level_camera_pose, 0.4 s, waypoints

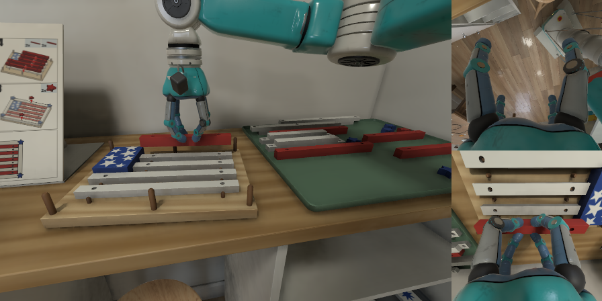R -72 138 385, 0 100 -1, -75 1 66, 21, tips 0 -16 121, 17 0 122, 0 18 122, -18 0 122. L -353 1 -44, 0 100 0, 79 0 62, 126, tips 0 73 123, 73 0 123, 0 -73 123, -73 0 123. Base. Head -38 24. Camera 203, 0 41 91, 100 0 0
R482535346500600499425501566021t500500500i500500500m500500500r500500500 L412500239500600500579500562126t500500500i500500500m500500500r500500500 B500500500 E500500

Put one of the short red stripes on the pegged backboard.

R482535347500600500425501566006t500524484i466502474m501464471r536502471
